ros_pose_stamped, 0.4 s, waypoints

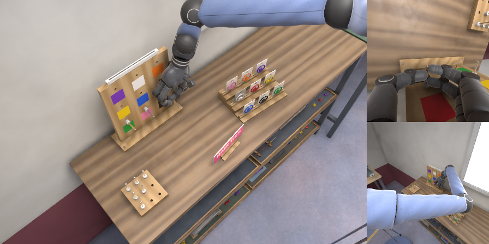R 866 -212 115, 12 33 -94, 18 92 35, 0, tips 0 -12 160, 15 10 161, -15 9 161. Base. Camera 340 300 1069, 37 -41 -83, -79 -61 -5
pose: {position: {x: 0.8662, y: -0.2118, z: 0.1150}, orientation: {x: 0.101, y: 0.979, z: 0.173, w: 0.045}}
gripper: {position: 0.0000}
thumb: {thumb_x: 0.0000, thumb_y: -0.0116, thumb_z: 0.1597}
index: {index_x: 0.0152, index_y: 0.0097, index_z: 0.1606}
middle: {middle_x: -0.0152, middle_y: 0.0089, middle_z: 0.1606}
base: {forward: 0.0000, left: 0.0000, turn_left: 0.000}

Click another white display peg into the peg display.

pose: {position: {x: 0.8403, y: -0.2051, z: 0.1445}, orientation: {x: 0.140, y: 0.967, z: 0.207, w: 0.038}}
gripper: {position: 0.0153}
thumb: {thumb_x: 0.0000, thumb_y: -0.0200, thumb_z: 0.1592}
index: {index_x: 0.0152, index_y: 0.0182, index_z: 0.1606}
middle: {middle_x: -0.0152, middle_y: 0.0184, middle_z: 0.1607}
base: {forward: 0.0001, left: 0.0008, turn_left: 0.000}
